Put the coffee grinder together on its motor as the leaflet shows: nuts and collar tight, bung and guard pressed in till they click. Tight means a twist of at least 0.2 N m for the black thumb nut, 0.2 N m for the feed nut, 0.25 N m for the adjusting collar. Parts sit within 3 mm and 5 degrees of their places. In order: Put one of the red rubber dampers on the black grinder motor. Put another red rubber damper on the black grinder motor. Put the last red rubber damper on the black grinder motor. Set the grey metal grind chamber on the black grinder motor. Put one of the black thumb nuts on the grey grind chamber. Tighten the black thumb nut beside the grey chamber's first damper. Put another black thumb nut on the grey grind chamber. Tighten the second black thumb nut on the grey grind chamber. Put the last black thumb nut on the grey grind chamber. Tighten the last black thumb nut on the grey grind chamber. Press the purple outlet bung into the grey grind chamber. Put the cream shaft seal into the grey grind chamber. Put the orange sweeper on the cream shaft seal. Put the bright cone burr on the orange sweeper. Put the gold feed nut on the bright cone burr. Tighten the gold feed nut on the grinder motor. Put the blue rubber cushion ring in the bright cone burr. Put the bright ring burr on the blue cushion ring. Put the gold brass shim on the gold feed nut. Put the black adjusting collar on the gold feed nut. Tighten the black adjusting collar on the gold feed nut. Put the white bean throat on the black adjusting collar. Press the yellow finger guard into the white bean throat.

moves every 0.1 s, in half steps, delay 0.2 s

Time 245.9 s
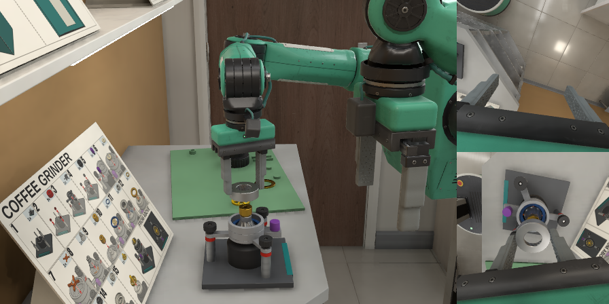C520 R505605485501600502406501467055e509557577 L542566390500600500513500401110e624552379

hold
hold
hold
hold
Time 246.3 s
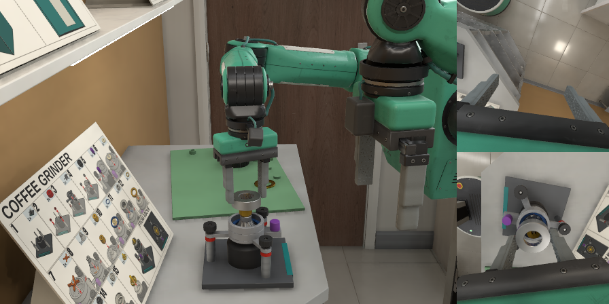C520 R505607484500600501406501467055e509557576 L542566390500600500513500401110e624552379

hold
hold
R502496504
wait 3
R502500502
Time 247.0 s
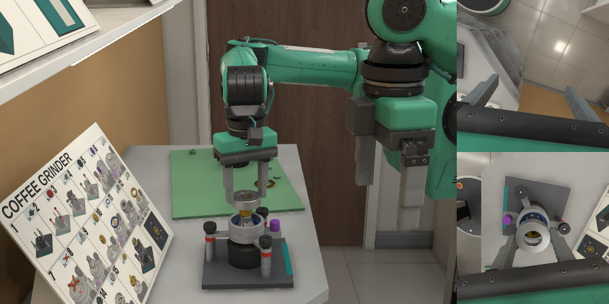C520 R505607484500600501406501467055e509557577 L542566390500600500513500401110e624552379

R500502502
R500506502
R502508502
R502508502
R502508504
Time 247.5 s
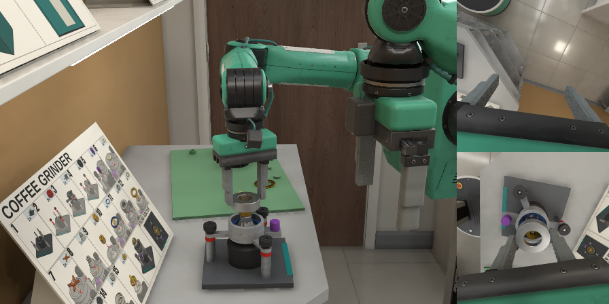C520 R504609484500600501406501467055e509558577 L542566390500600500513500401110e624552379

R502508504
R504510502
R504510502
R502508502
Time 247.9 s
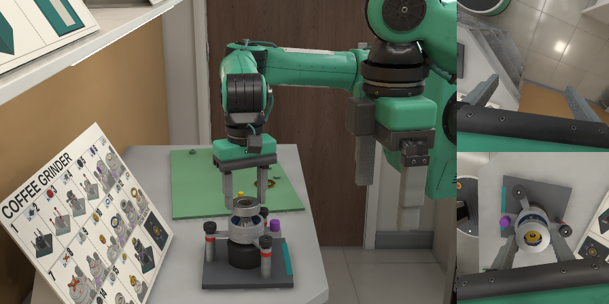C520 R504611484500600501406501467055e509559577 L542566390500600500513500401110e624552379

R502508502
R502508502
R502508502
R502508502
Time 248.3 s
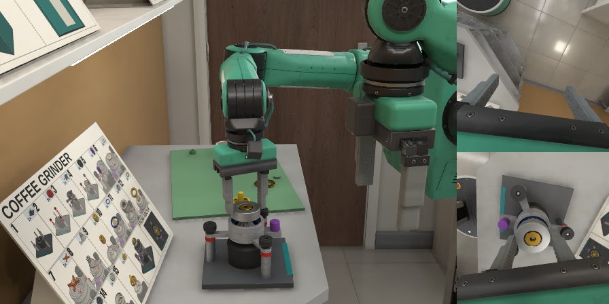C520 R505614484501600501406501467055e509561577 L542566390500600500513500401110e624552379

R502508504
R502508504
R502508502498502500500
R502512504
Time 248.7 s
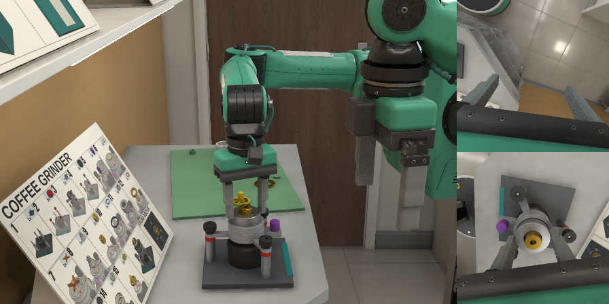C520 R505616484500600501406501467055e509562577 L542566390500600500513500401110e624552379

R502506504
hold
hold
R502500504500500502514
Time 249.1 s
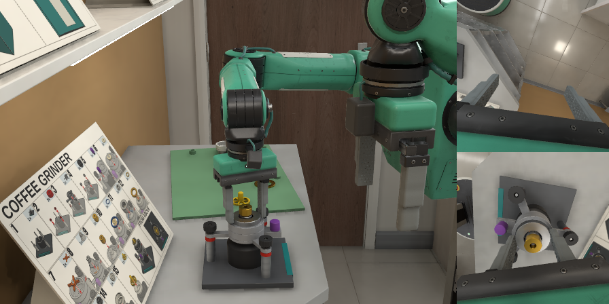C520 R504618484501600500405501468055e508563577 L542566390500600500513500401110e624552379

R502500504500500500508
hold
hold
R502494500
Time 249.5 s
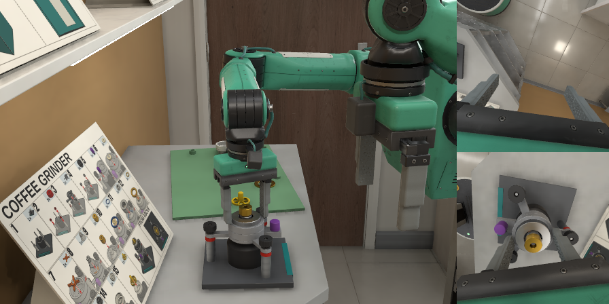C520 R504618485501600500405501468063e508563578 L542566390500600500513500401110e624552379

R502476500
R504454506
R508440534500498502500
R513442569
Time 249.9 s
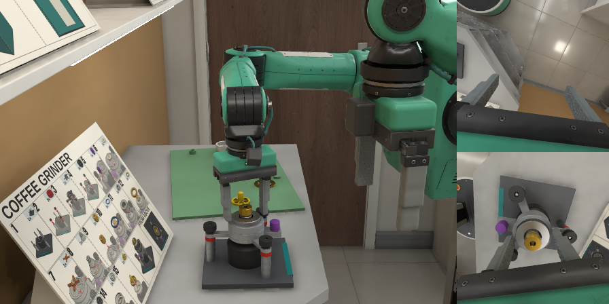C520 R505614485501600500405501468063e509561577 L542566390500600500513500401110e624552379

R517470603
R520502623
R522524633
R524528633502498498510
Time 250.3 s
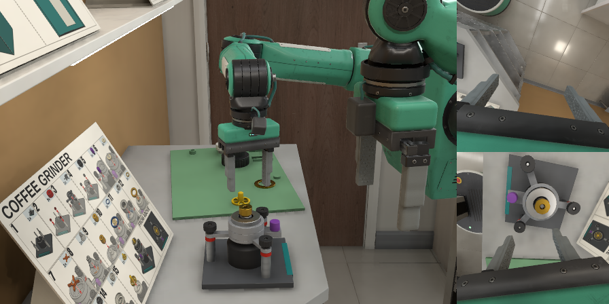C520 R508607503499600500406499467063e506558596 L542566390500600500513500401110e624552379

R526530631
R526530631502498500500
R524532633
R524530633
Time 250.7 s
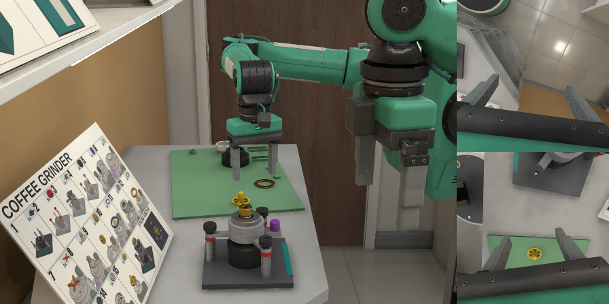C520 R512614530499600500406500466073e508562622 L542566390500600500513500401110e624552379

R524530633502498498500e548516630
R524530631
R524532629
R522534623500498500500
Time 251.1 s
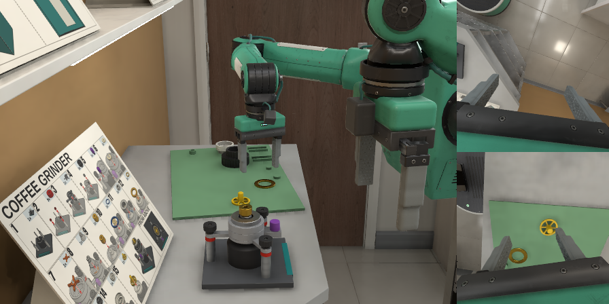C520 R517620557500600501406500465073e518566649 L542566390500600500513500401110e624553379

R519540605
R514546581
R510542549
R505534522e515508515
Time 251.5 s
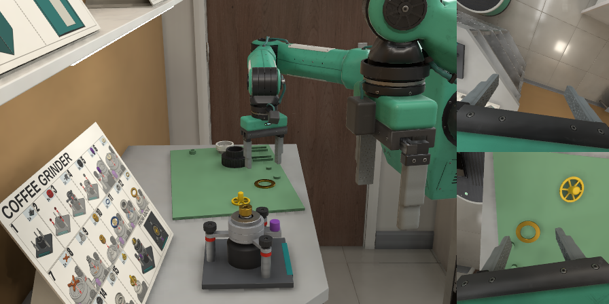C520 R521628578499600500407499464073e532572670 L542565390500600500513500401110e624553379

R502518508e502500502
hold
hold
R504498502500498500500
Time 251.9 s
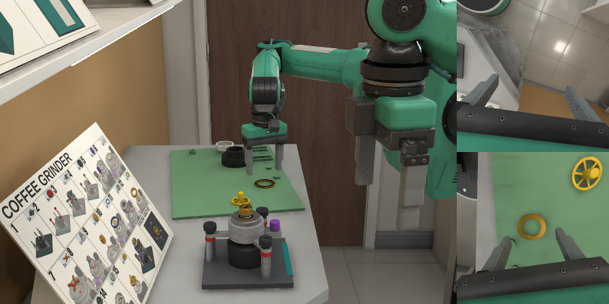C520 R521633581500600501407500464073e535573672 L542566390500600500513500401110e624552379

hold
R502500500500500500500
hold
hold
hold
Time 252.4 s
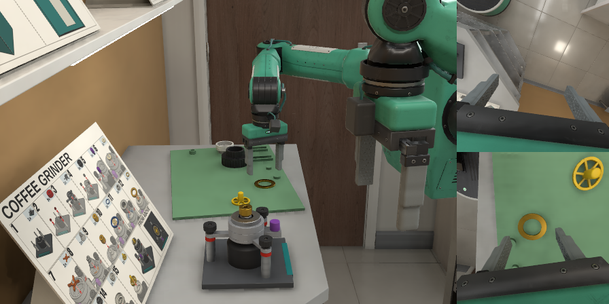C520 R521633581500600501407500463073e534573672 L542566390500600500513500401110e624552379

R502498502
R502504502
R504516500
R506528500
R504534500
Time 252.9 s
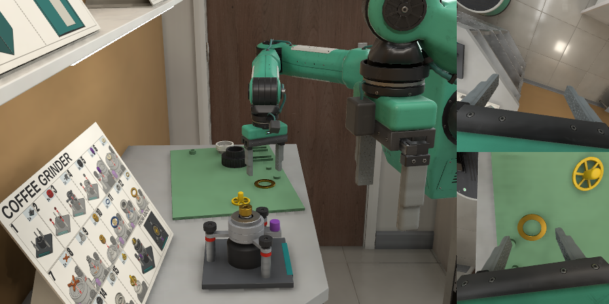C520 R521634581500600501407500463073e534573672 L542566390500600500513500401110e624552379

R502530502
R502522502
R502512502
hold
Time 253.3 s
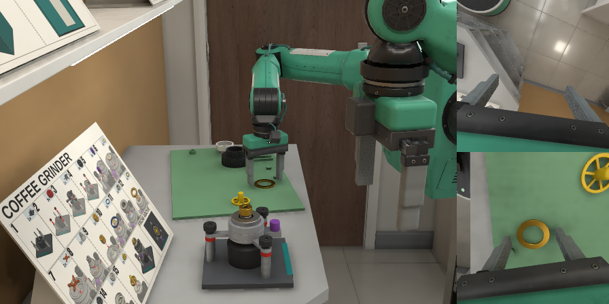C520 R522641581500600501407500463073e534577672 L542566390500600500513500401110e624552379

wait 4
R502500500
hold
hold
hold
R500500502500500500478
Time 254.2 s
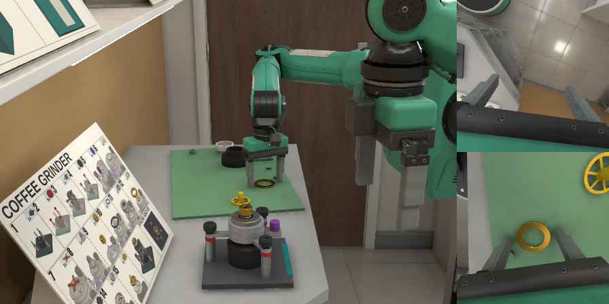C520 R522641581500600501407500464073e534577672 L542566390500600500513500401110e624552379

hold
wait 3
R502498502500500500494
R502486500
R502466500
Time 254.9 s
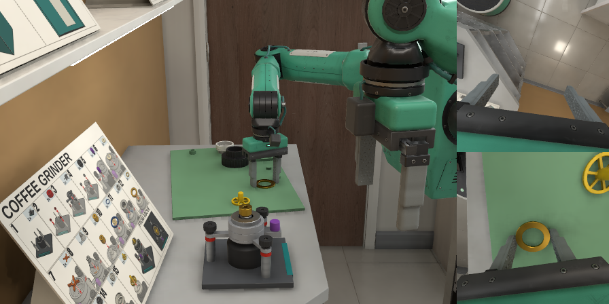C520 R521642581500600501407500463056e534577671 L542566390500600500513500401110e624552379

R499442484
R496420460
R489418427e441458433
R483434399e426458406
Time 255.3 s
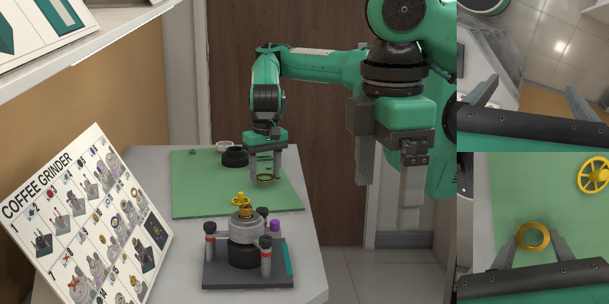C520 R521633578500600501407500464056e531573668 L542565390500600500513500401110e624552379

R480452381
R480464375498500500500
R482468375
R482468375
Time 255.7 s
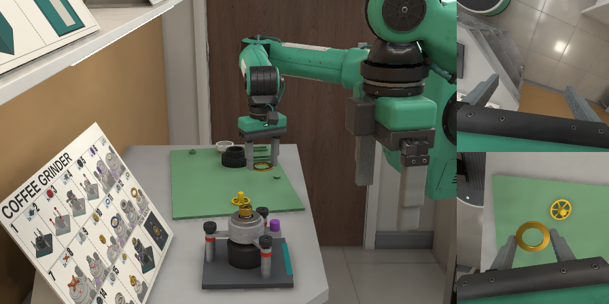C520 R517621557500600502407501463056e516566645 L541566390500600500513500401110e624552379

R480468373
R480470375e472476377
R478470375
R478468377
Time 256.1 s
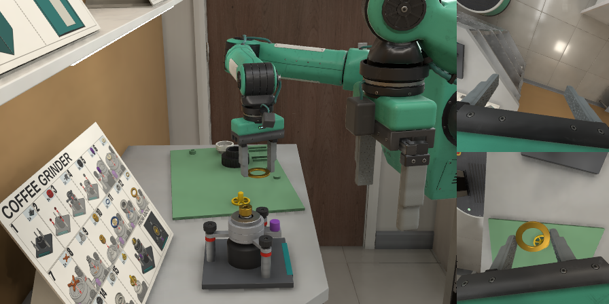C520 R513614530501600501407501464056e507562619 L542566390500600500513500401110e624552379

R480470379
R480470379
R481478389
R482490405
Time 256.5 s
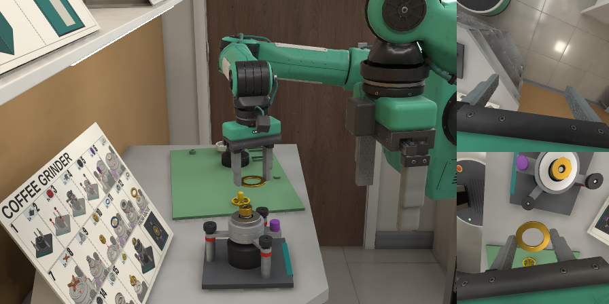C520 R508608504501600501407501464056e507558593 L542566390500600500513500401110e624552379

R485506431
R492518464
R495520488
hold
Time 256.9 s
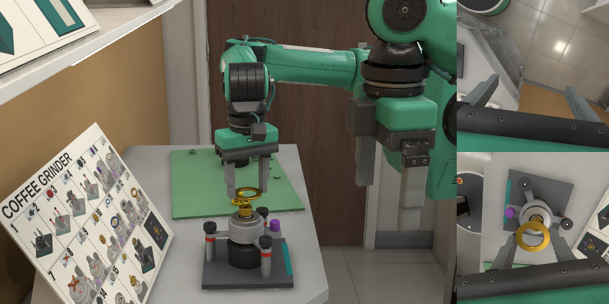C520 R505607485500600501407501463056e509558577 L542566390500600500513500401110e624552379

hold
hold
hold
R502500502
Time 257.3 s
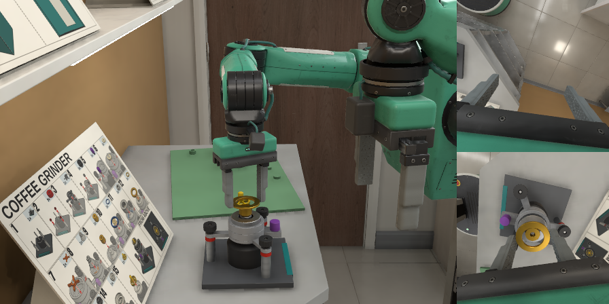C520 R504609485500600500407500464056e509559577 L542566390500600500513500401110e624552379

R502504500
R504508500
R504508500
R502508502
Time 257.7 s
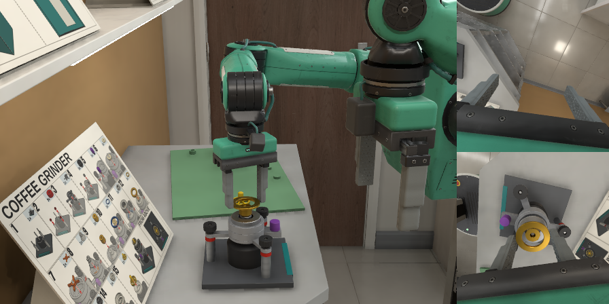C520 R504610484500600500407500464056e509559577 L542566390500600500513500401110e624552379

R502508504
R502508504
R502508502
R502508502
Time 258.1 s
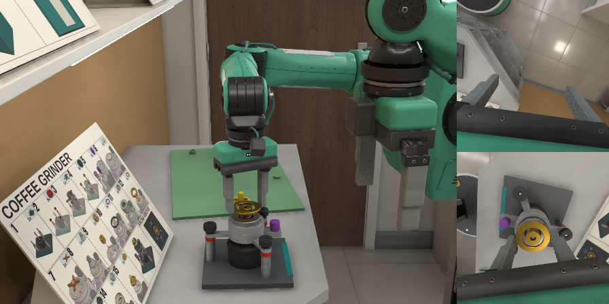C520 R505612484500600500407500464056e509561577 L542566390500600500513500401110e624552379

R502508502
R502508502
R502508502
R502504502
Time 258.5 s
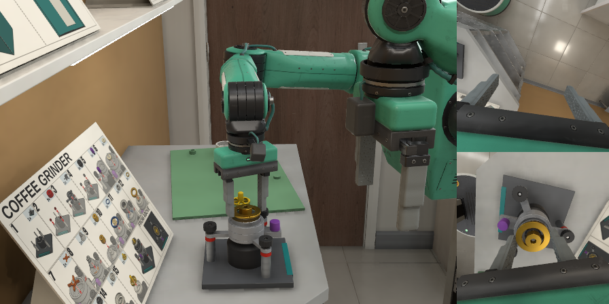C520 R505615484500600500407500464056e509562577 L542566390500600500513500401110e624552379

hold
R502498502
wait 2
R502498504500500498514
R502498504500500498507
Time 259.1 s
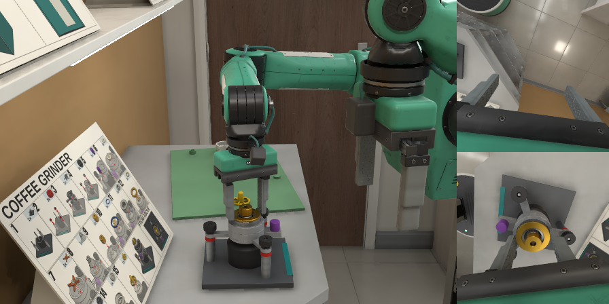C520 R505616484500600500407500464056e509562577 L542566390500600500513500401110e624552379

hold
hold
R502488502
R502468502
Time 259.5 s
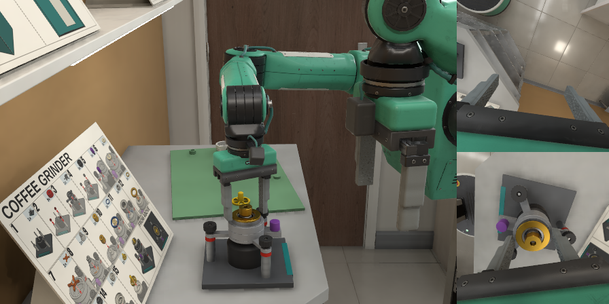C520 R504616484501600501407501464063e509562577 L542566390500600500513500401110e624552379

R503452522500496502500
R501448558500490502500
R499464596500484500500
R498486620500480498500
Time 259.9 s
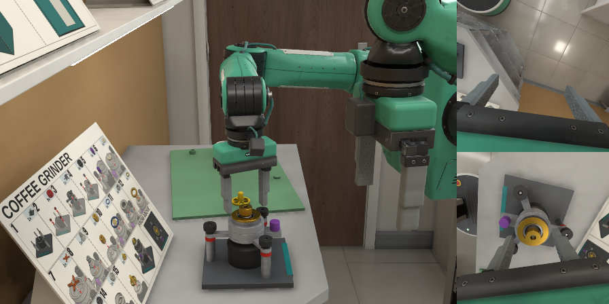C520 R505609487500600501408500462063e508558582 L542566390500600500513500401110e624552379

R500504630500478498500
R500512630500476500500
R500512630500472500508
R502514632502470498500
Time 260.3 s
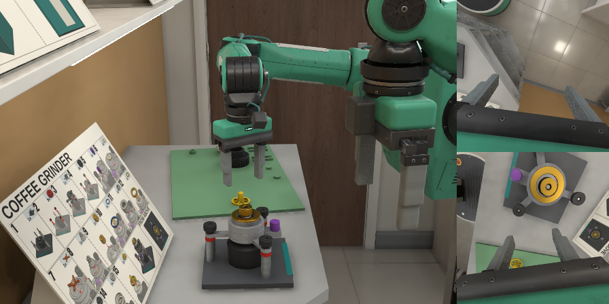C520 R504607511500600500414500449063e506559607 L542566390500600500513500401110e624552379

R502514632502470498500
R500514630502468500500
R500514632500466500500e542514624
R500514632502466498500
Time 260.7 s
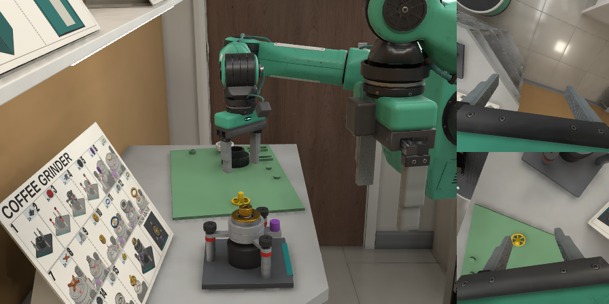C520 R504610537500600500427500432071e511563633 L542566390500600500513500401110e624552379

R500514630502466498500
R500514632502466500500
R500514632500466500500
R502514632500468500500
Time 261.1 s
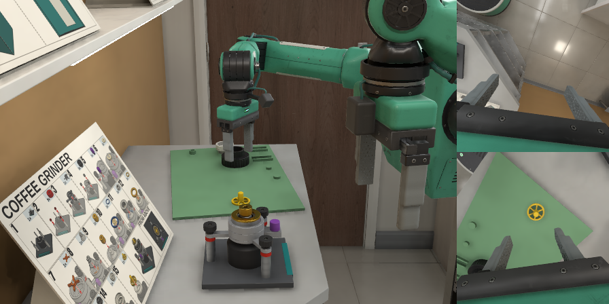C520 R504613564501600500446501416071e523567658 L542566390500600500513500401110e624552379

R502514632502468500500e590508594
R500514630502468500500
R500514628502470500500
R500516626502472500500
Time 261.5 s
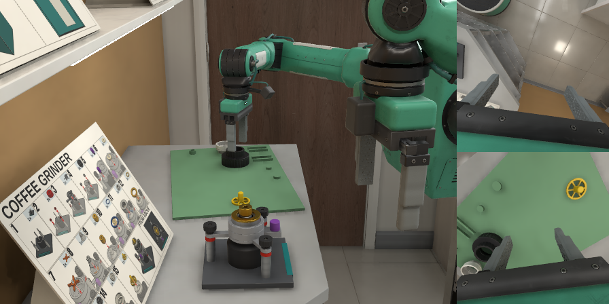C520 R504616591500600500467500406071e542570679 L542566390500600500513500401110e624552379

R501520612502474500500
R502530590502476498500
R501534562502478500500
R500534534500482500500
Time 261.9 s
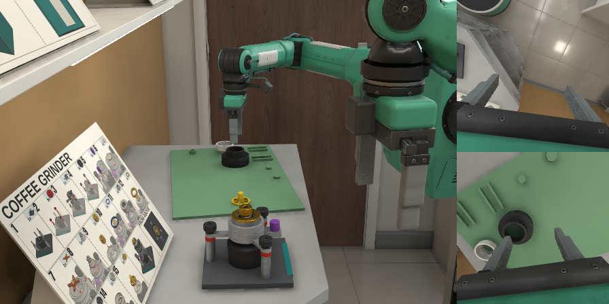C520 R504620616500600500487500401071e560572690 L542565390500600500513500401110e624552379

R501522512500488500500
R500510504500494500500
R502500500
hold
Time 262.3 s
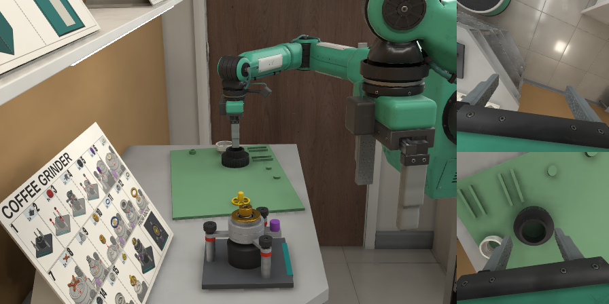C520 R503626622501600500498500400071e563574692 L542566390500600500513500401110e624552379

hold
hold
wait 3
R500508498
R498520496
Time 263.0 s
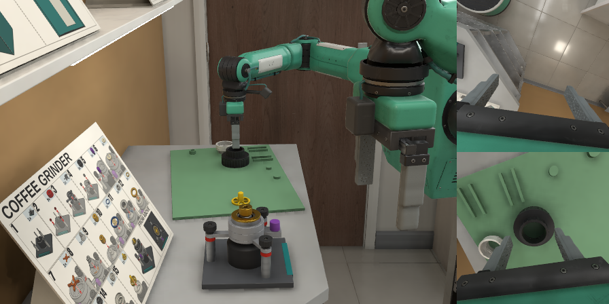C520 R503626622501600500498500400071e563574692 L542566390500600500513500401110e624552379

R498528498
R500528500
R502522500
R504514500
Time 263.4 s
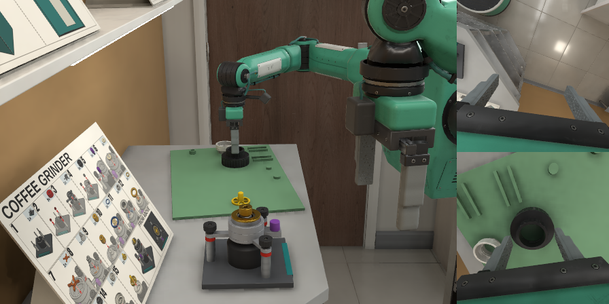C520 R503631621501600500498500400071e562575692 L542566390500600500513500401110e624552379

hold
R502502502
hold
hold
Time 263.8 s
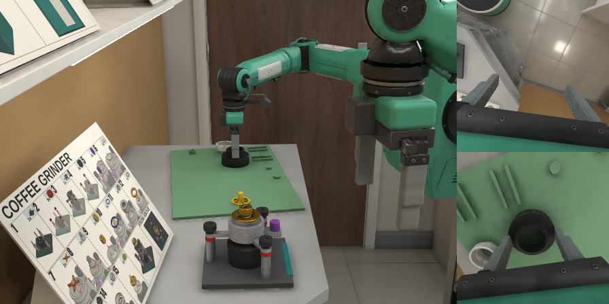C520 R503634621501600500498500400071e563575692 L542566390500600500513500401110e624552379

R502498500500498502475
hold
R502498500500500500500
hold
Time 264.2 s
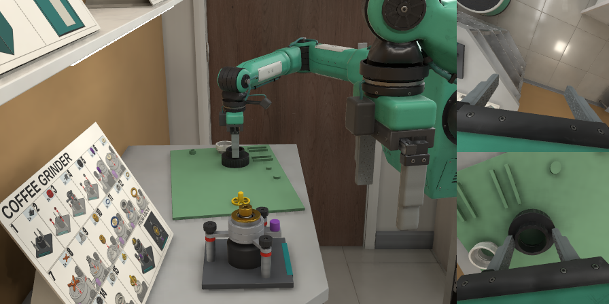C520 R503634621500600500499500400053e563575692 L542566390500600500513500401110e624552379

R502496502
R502478500500494500491
R502454496500488500500e492484498
R503422482500482500500
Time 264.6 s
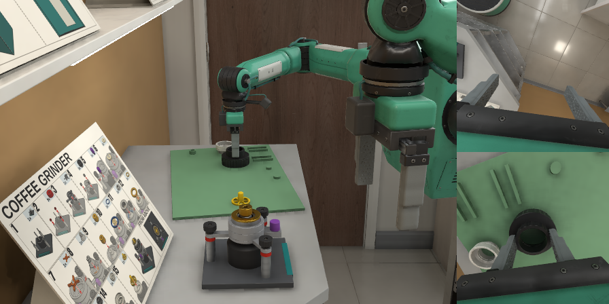C520 R503632621501600500500500400053e563575692 L542566390500600500513500401110e624552379

R502402462500480500500
R503404430500478500500
R503424404500478500500
R501448384500474500500e405474437
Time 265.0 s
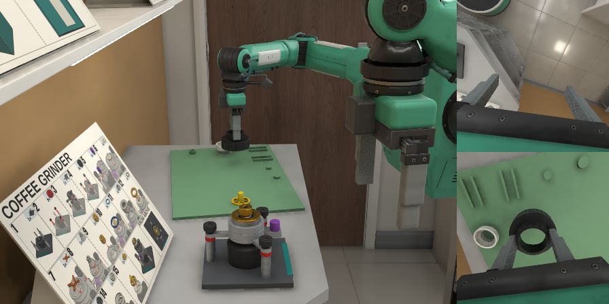C520 R503615614500600500514500401053e556571688 L542565390500600500513500401110e624552379

R502468374500472500500e400476423
R504480368500472500500e400478413
R506488368500472500500
R504488370498470500500
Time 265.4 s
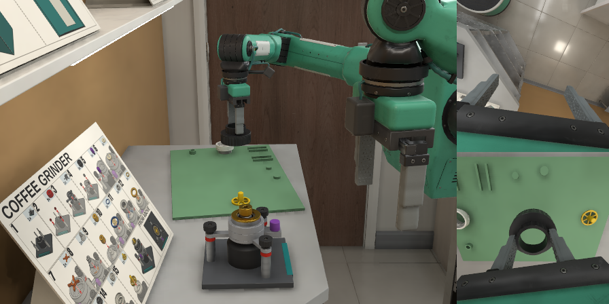C520 R503607588500600501533501406053e536566673 L542566390500600500513500401110e624552379

R504490370498468500500
R504490370498468500500
R504490372498470500500e436488379
R504488370498468500500e446482379
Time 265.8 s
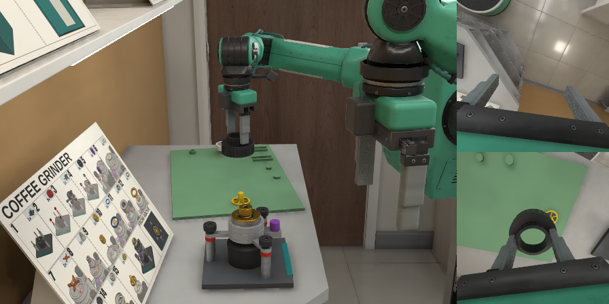C520 R504605560501600501553501415053e518563650 L542566390500600500513500401110e624552379

R504488370498468502500
R504488370498470502500
R504488372500472500500
R504488372500472500500
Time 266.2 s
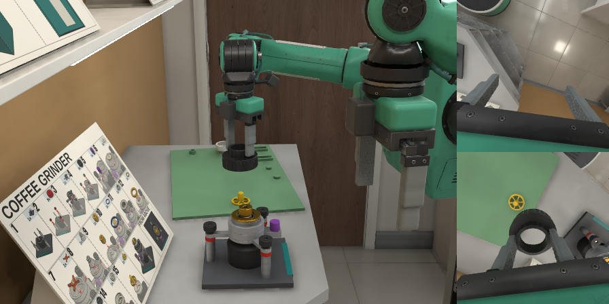C520 R504603533500600501571500429053e509560624 L542566390500600500513500401110e624552379

R504490372498472502500
R504490374498474502500
R502490378498476502500
R501492392498478500500
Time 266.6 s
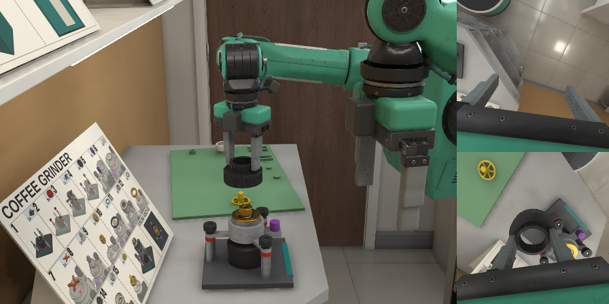C520 R505601506501600501583500445053e506559597 L542566390500600500513500401110e624552379

R502498414498478500500
R501504444498482502500
R500508468498484502500
R499506488
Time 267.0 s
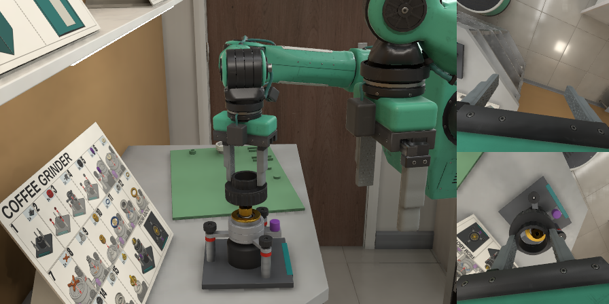C520 R505601486501600501591500458053e509558578 L542566390500600500513500401110e624552379

hold
hold
hold
hold
hold
